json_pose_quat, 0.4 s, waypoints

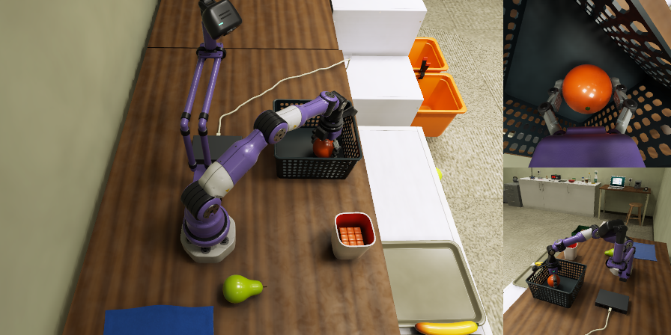R 339 295 34, 0 0 -100, 66 -75 0, 69. Camera 122 -426 934, -1 58 -81, 100 2 0
{"arm": {"position": [0.339, 0.295, 0.034], "rotation": [0.001, -0.936, -0.351, 0.001], "gripper": 0.069}}

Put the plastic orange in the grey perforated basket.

{"arm": {"position": [0.339, 0.295, 0.032], "rotation": [0.001, -0.936, -0.351, 0.000], "gripper": 0.082}}
